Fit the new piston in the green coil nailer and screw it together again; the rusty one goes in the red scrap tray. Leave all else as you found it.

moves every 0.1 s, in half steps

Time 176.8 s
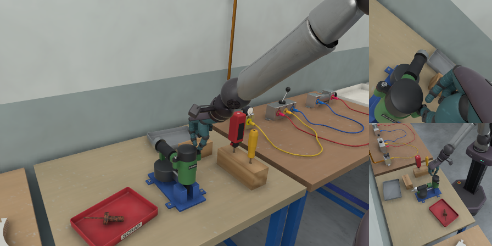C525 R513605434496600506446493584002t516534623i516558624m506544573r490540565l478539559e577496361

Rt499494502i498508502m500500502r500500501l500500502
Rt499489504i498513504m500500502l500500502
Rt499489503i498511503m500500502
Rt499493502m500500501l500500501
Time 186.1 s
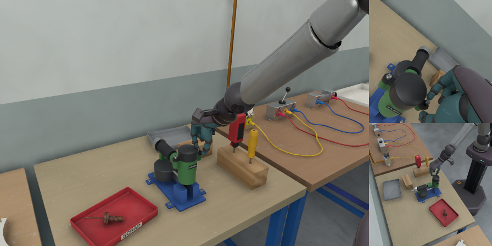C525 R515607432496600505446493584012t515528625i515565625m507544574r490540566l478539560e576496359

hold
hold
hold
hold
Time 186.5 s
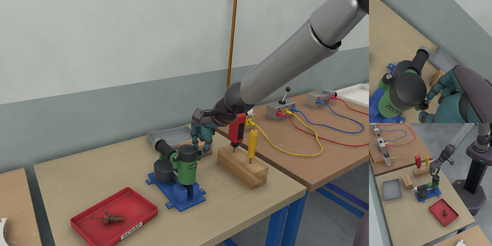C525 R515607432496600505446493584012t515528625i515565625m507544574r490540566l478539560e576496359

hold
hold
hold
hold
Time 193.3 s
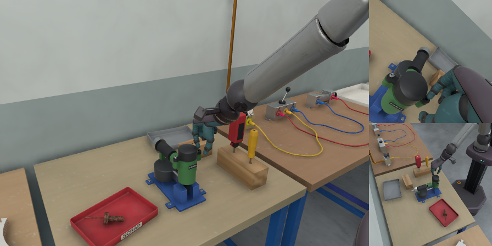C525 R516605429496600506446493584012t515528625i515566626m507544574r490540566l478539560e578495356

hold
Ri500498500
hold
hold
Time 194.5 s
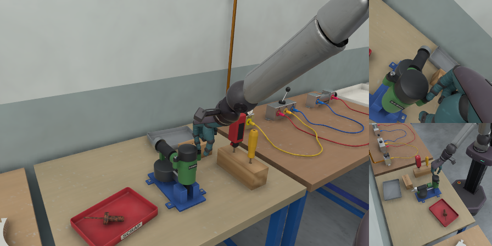C525 R517606429497600505446494584011t515528625i515564625m507544574r490540566l478539560e578495357

R505490497
R505482497i500501500
R504478499
R499478508
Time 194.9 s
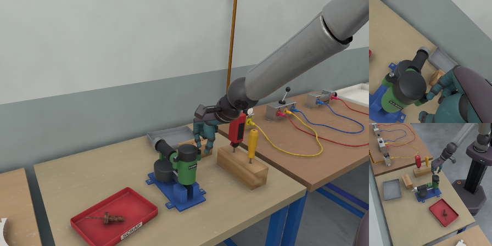C525 R517603428497600505446494584012t515528625i515565625m507544574r490540566l478539560e580494356

R493482519
R487490530
R486496534
R490500527
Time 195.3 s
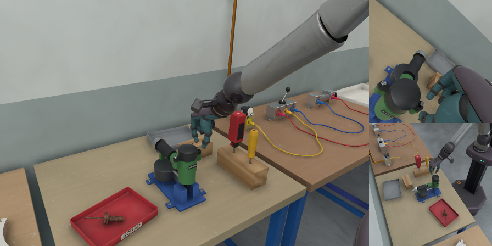C525 R515602432497600505446494584012t515528625i515565626m507544574r490540566l478539560e581495360

hold
hold
R502498500
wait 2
Rt500499500i500503500
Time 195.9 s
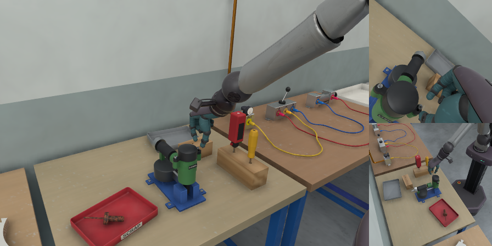C525 R514602434497600505446494584012t515528625i515565626m507544574r490540566l478539560e580495361

Rt500491502i499512502
Rt500477502i499526502
Rt500466499i500532499
Rt500469497i501528496
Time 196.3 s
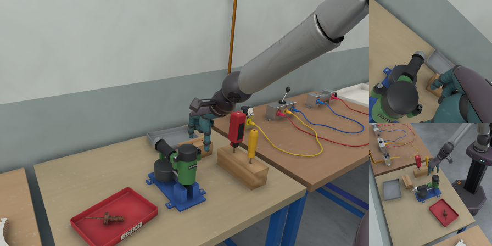C525 R514602434497600505446494584053t515501626i515594627m507544574r490540566l478539560e580495361

hold
hold
hold
hold
Rt500515501i500489501
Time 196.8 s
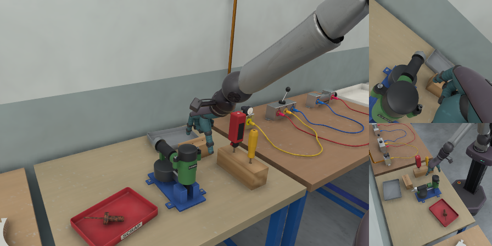C525 R514602434497600505446494584072t515488623i515605624m507544574r490540566l478539560e580495361

Rt500516500i500489502
Rt500515498i500487501
Rt500510492i500488491
Rt501512484i500489488
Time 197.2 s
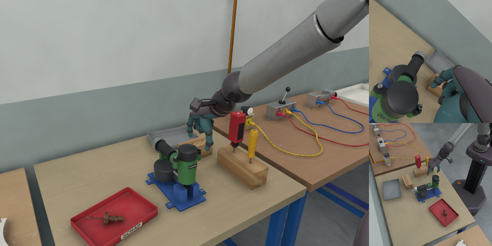C525 R514602434497600505446494584045t515507621i515589624m507544574r490540566l478539560e580495361

Ri501489483
Rt501511490i501490489
Rt500511496i501489494
Ri501490499
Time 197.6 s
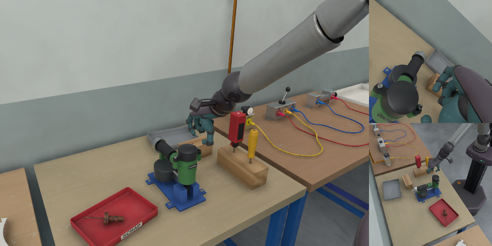C525 R514602434497600505446494584024t517520607i516574608m507544574r490540566l478539560e580495361

Ri500498499
Rt500507498i501493497m500500498r500501498l501500498
Rt501504500i501495500m499500500r500501500l501500500
Rt501500500i500496501
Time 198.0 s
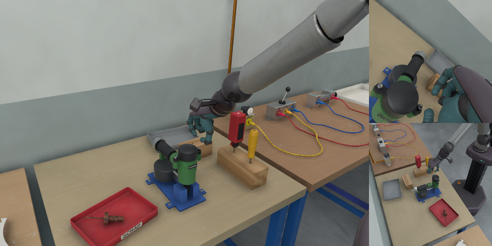C525 R514602434497600505446494584011t517529606i518566606m506544573r490540565l479539559e580495361

Rt501499501i500498502m500500501l500500501
Rt500501500
Rt500507497i501492496m500500499r500500498l500500499
Rt500501500i500499500m500500501r500499500l500500499
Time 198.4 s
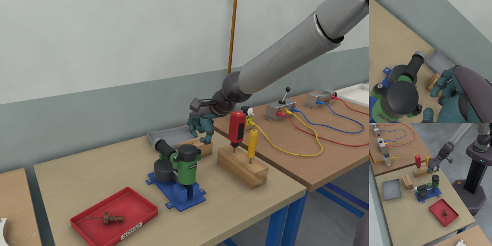C525 R514602434497600505446494584010t517529606i518564608m506544574r490541566l479539560e580495361

Rl500499500
Rm500500501l500500501
hold
Ri500501500
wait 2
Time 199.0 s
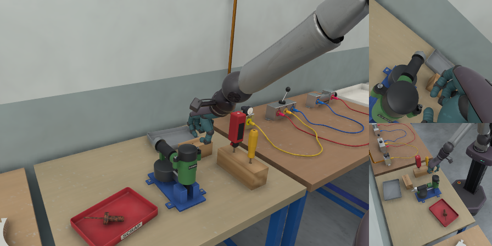C525 R514602434497600505446494584010t517529606i518564608m506544574r490540566l479539560e580495361

R504506499507500505500t500502499i500498499r500501500
R504512499516500511500t501509496i501491496m500500498r500501498l500500498
R505518495522500516500t500503499i500497499m500500499r500500499l500500499
R505516493524500516500t501509496i502492496m500500498r500500498l500500498
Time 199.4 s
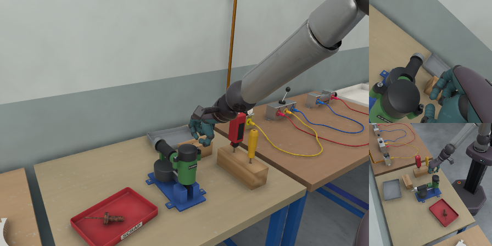C525 R514604435492599511446486583001t518535604i519559605m506543573r491540565l479539559e574496355

R505514495524500516500t500499501i500500501m500500501r500500501l500500501
R506510499524500516500t501505498i501493498m500500498r499501498l500500499
R506510503518500511500t500496503i499504503m500500502r499500501l500500501
R503510505t499497503r500500501
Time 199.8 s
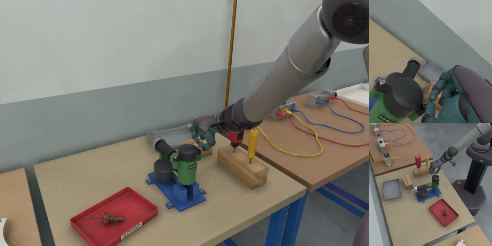C525 R514606434484596523448472580000t518538604i519555605m506543572r490541564l478539558e558503342

R501514506506500503500
R501514506t499498501
R502512502t500499500
hold
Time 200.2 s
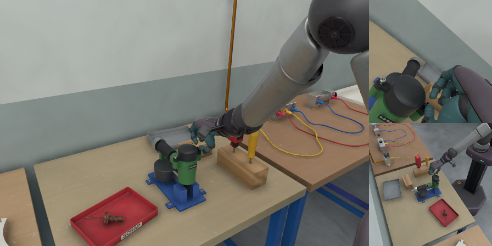C525 R514609435483595526448469580003t517534606i518560607m506543575r490540566l478539559e554506341

hold
hold
R502502502
hold
R501504504
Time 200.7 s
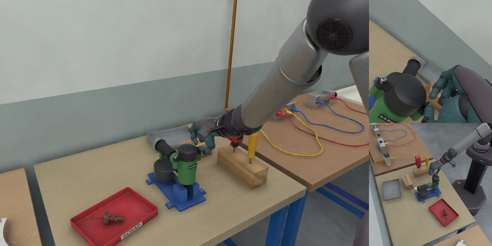C525 R514609435483595526448469580003t518534606i518560607m506543575r490540566l478539559e553506341

R502504502
R502504502
R502504502
hold
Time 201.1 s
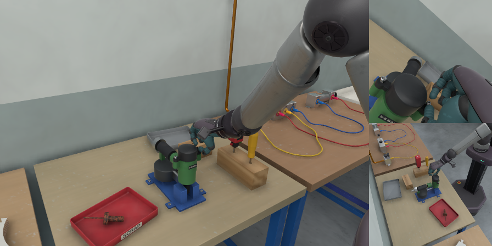C525 R514610436483595526448469580003t518534606i518560607m506543575r490540566l478539559e553507342

hold
hold
hold
Rt500505500i500496500
hold
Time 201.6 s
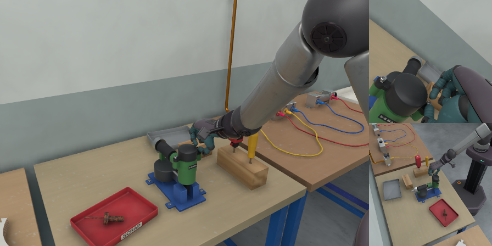C525 R514610436483595526448469580001t518535606i518559608m506543574r490540566l478539559e552507342

Ri500495500
Rt500497500i501495500
R500500500t500498499i500499499
Rt500501498i500498498m500500497r500500498l501500498
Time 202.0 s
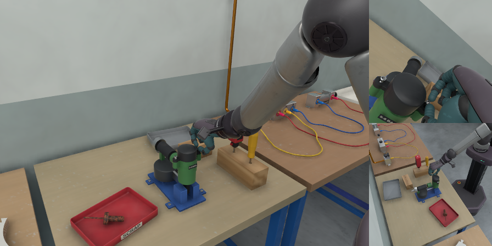C525 R514610436483595526448469580000t517535606i519555607m506543574r490540566l478539559e552507342

Rr500500497
R502498498i500498499m500500497l501500497
Rm500500497r500500497
Rm500500497r500500497l500500498
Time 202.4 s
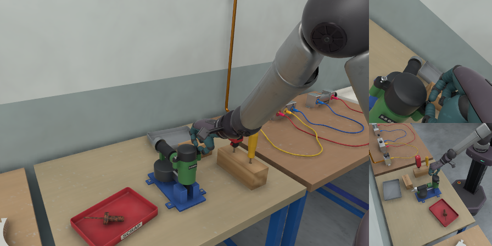C525 R514610436483595526448469580000t517536605i519555607m506544570r490540562l479539556e552507342

Rm500500497l500501498
Rm500500497r500501498
R502500500l500501498
Rr499501499
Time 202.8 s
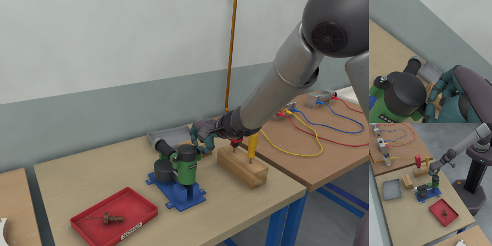C525 R514610436483595526448469580000t517536605i519555607m507544567r491541560l479540554e552507342

Rr499501499
hold
R502500500
Rt501502500
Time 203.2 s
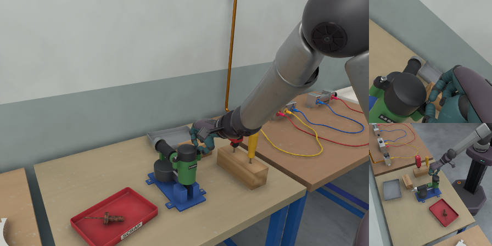C525 R514610436483595526448469580000t517536605i519555607m507544567r490542559l478541553e552507342

hold
hold
hold
R502500498
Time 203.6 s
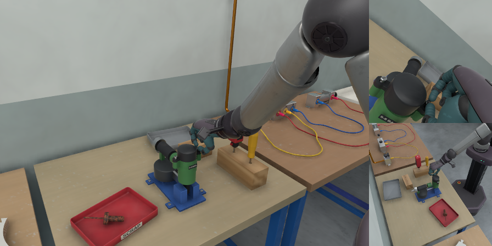C525 R514610436483595526448469580000t517536606i519555607m507544567r490542559l478541553e552507342

R505500497
hold
R507500495
hold
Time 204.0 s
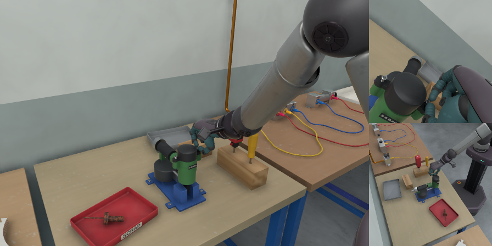C525 R514610435483595526448469580000t518537606i519556607m507544567r490542559l478541553e553507341

hold
hold
hold
R503500496t500501499i501497499
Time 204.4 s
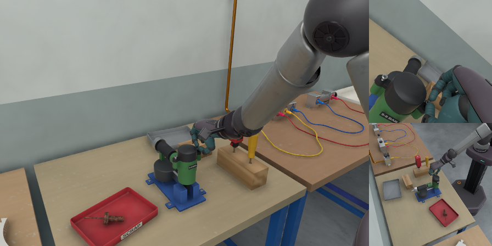C525 R514610435483595526448469580000t518537606i519556607m507544567r490542559l478541553e553507341

R505500495
hold
R505498495i500497499
R505498495
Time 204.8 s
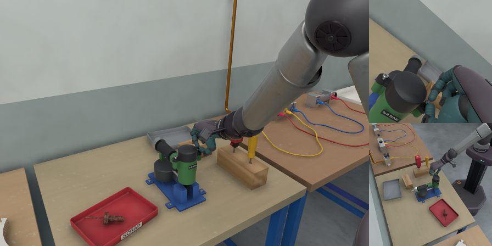C525 R515610434483595526448469580000t518537605i519555607m507544567r490542559l478541553e553507341

R505498495
R505500493t500502500
hold
R505500495
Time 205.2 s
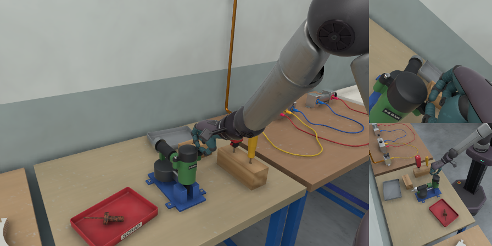C525 R515610433483595526448469580000t517537606i519556608m507544567r490542559l478541553e553506340

hold
hold
hold
R502500500498500500500t501503499m500501499
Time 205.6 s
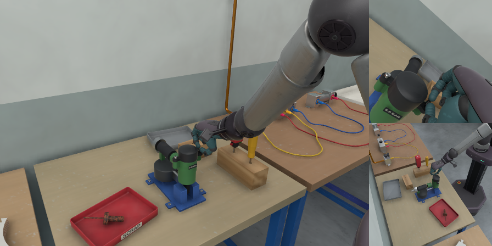C525 R515610433483595526448469580000t517537606i519556608m507544567r490542559l478541553e553506340

R502500500496500497500i501496498r500500499
R502500500494500497500m500501499l500501499
R502500500493500495500m500500499
R502500500493500495500t500503498r500501499
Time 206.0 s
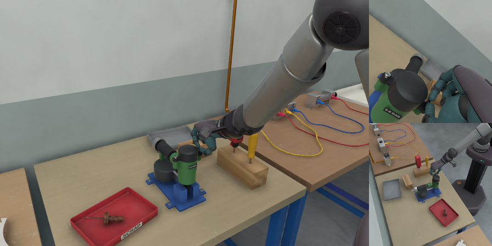C525 R515610433485596523447473581000t518537606i519556608m507544565r490542558l478541553e555505342

R504500501493500495500m500500499
R504500501492500497500
R502500498492500497500
R502500498493500495500
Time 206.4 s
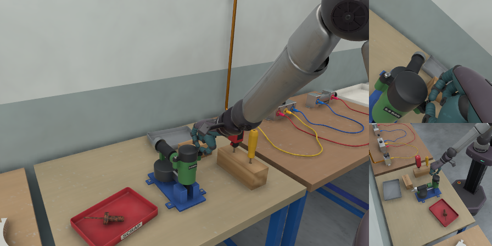C525 R515610433487597518447478582000t517537606i519556607m507545565r490542558l478541552e559502345

R502500498495500495500
R502498498495500495500r500500499
R504498501492500497500
R504498501492500497500
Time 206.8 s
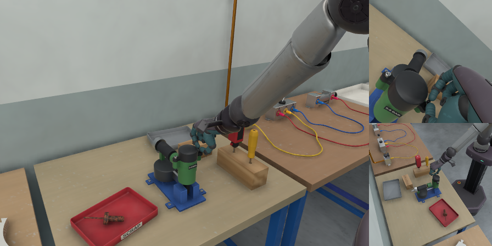C525 R515610433490598515446482582000t517537606i519556608m507545565r490542557l478541552e563501348

R504498501492500497500
R504498499493500495500
R504498499493500495500
R502498498493500495500
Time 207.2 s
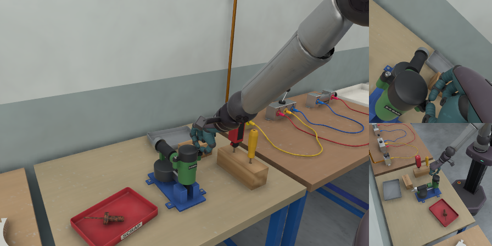C525 R516610433492599511446486583000t517537606i519556608m507545565r490542557l478541552e568499353

hold
R502500498495500495500
R502500500492500497500
R502500500493500495500
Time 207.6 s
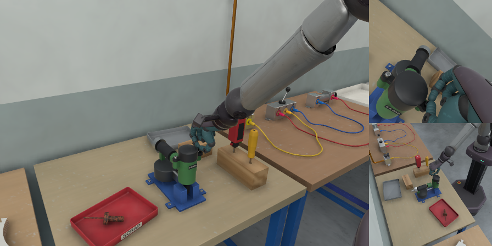C525 R516610433495600507446491584000t518540604i519555607m507545565r490542557l478541552e572498358

R504500501492500497500
R504500499493500495500
R502498500i500498500
R502498500496500497500t500500501i500499500
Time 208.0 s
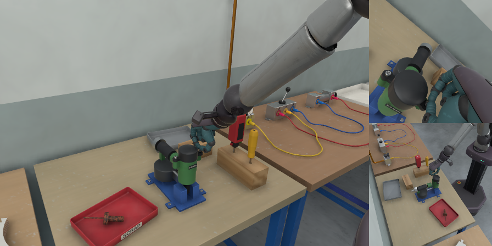C525 R516610433498600504446496584000t517540604i519553606m507545565r490542557l478541552e576497362

Rt500502502i499502502m500499510r500498509l501498507
hold
Rt500499500i500499500
Rt501502499i501495498m500501500r500500499l501500500
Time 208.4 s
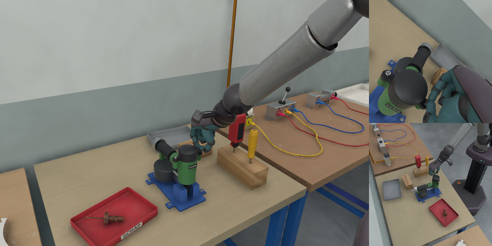C525 R516610433498600503446496584000t517541606i519555608m507543574r490540566l479539559e577497363

Rm500500497l500500497
Rr500500497
R502498498t500501500i500500499m500499500r500500501l500500501
R502494498t500498501i500502501m500500502r500500502
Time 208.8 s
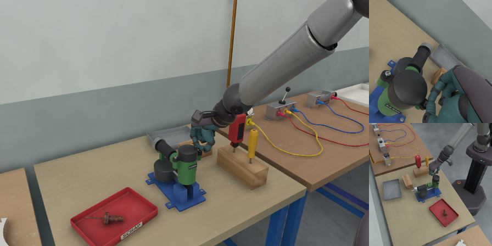C525 R516610433498600503446496584000t518541606i519553607m507543572r490540564l479539557e577497363

R502490498t500491501i499510501
R504486499m499500502r500500502l500500502
R505484497e521494507
R503482496m500500501e523494506
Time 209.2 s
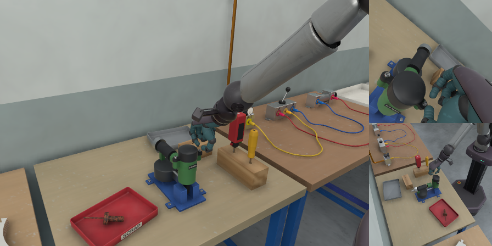C525 R516608432498600503446496584005t518533606i518562608m506543574r490540566l479539560e579496363

R502482498e519494505
Re510496502
hold
hold
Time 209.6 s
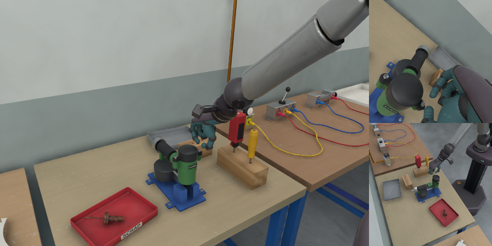C525 R516606432498600503446496584006t518532607i518562608m507543574r490540566l479539560e581496364

hold
hold
hold
hold
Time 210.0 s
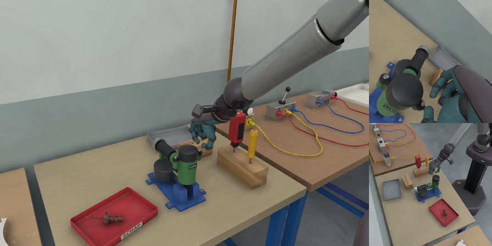C525 R516606432498600503446496584006t518532607i518562608m507543574r490540566l479539560e581496364

hold
hold
hold
hold
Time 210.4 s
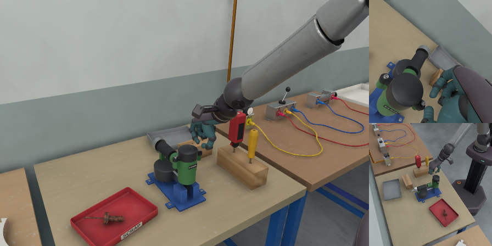C525 R516606432498600503446496584006t518532607i518562608m507543574r490540566l479539560e581496364

hold
hold
hold
hold
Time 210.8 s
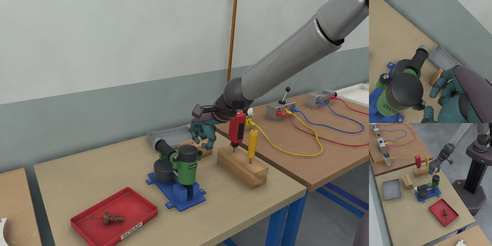C525 R516606432498600503446496584006t518532607i518562608m507543574r490540566l479539560e581496364

hold
hold
hold
hold
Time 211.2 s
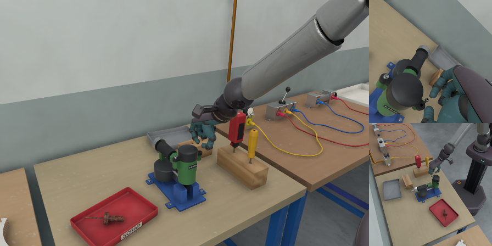C525 R516606432498600503446496584006t518532607i518562608m507543574r490540566l479539560e581496364

hold
hold
hold
hold
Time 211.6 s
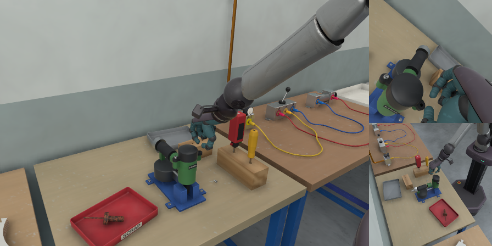C525 R516606432498600503446496584006t518532607i518562608m507543574r490540566l479539560e581496364

hold
R504502499506500503500t500501499i500499499
R504504499511500508500t500503498i500496498m500500499r500500499l500500499
R503508494515500510500t500501500i500499500m499500500r499500500l501500500
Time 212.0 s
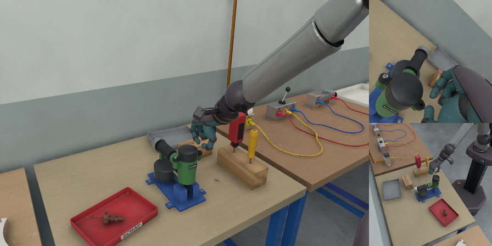C525 R516607432496600505446493584005t518533606i518561607m507543574r490540566l478539560e579496361

R503504494516500513500t500503499i500498499m500500499r500500499l500500499
R503502494518500513500t501505498i501496498m500500497r500500497l500500497
R503496494520500513500t500500501i500500501m500500501r501500500l500499500
R503496496520500511500r500500501l500500501e408548404
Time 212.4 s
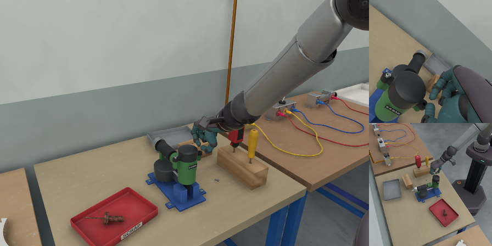C525 R516608432489598516447481582000t518536605i519559607m506543573r490540565l478539558e564499347

R500494498520500511500
R502496500520500513500
R502498500520500513500t500499500
R502500500516500511500
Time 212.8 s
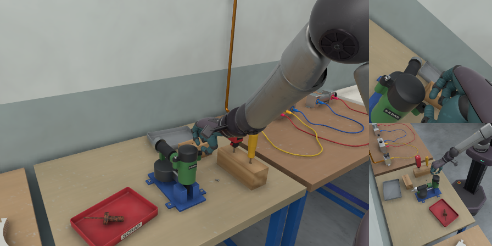C525 R516607432483595525448470580003t518534607i518560608m506543575r490540566l478539560e552507334

R502504502511500506500
R501508504
R501510504
R502510502
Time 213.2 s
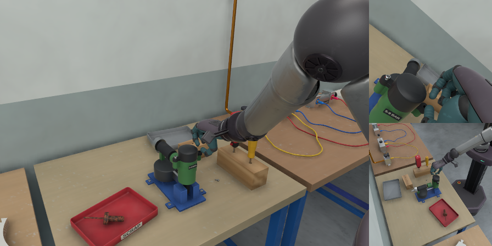C525 R515609432481593530449464578003t518533606i518560608m506543575r490540566l478539560e547512331

hold
hold
hold
R502500502492500497500t500494500i499506499
R502500502483500491500t499491501i498509499
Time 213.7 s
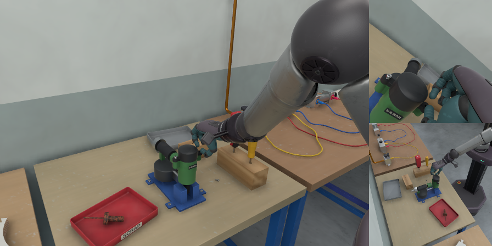C525 R515609432481593530449464578004t518533606i518560608m506543575r490540566l478539560e547512332

R501498504478500486500
R503496505476500484500t499496500i499504500
R501496504478500484500
R501498504480500487500
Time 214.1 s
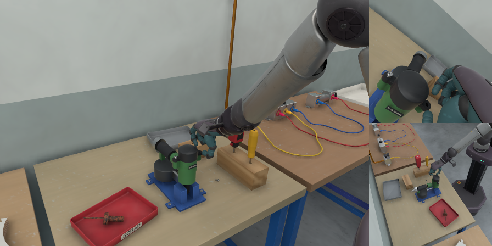C525 R515610432489598517447480582016t517525607i517569608m506543575r490540566l478539560e558503344

R499498506482500487500
R501494506484500489500
R499490506485500492500
R500492502487500492500
